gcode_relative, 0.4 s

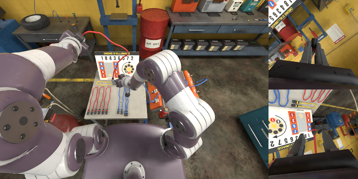R 468 131 1158, 56 59 -58, -62 77 19, 50. L 500 272 1453, 93 17 -32, 13 66 74, 14. Base. Head 0 57. Camera 11 1 1743, 54 0 -84, 0 -100 0

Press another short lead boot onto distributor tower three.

T1 G91 G1 X5.9 Y6.9 Z-6.1 A0.5 B-0.5 C0.0 S49.5
T2 G91 G1 X-0.2 Y0.0 Z0.1 A0.0 B0.0 C0.0 S0.0
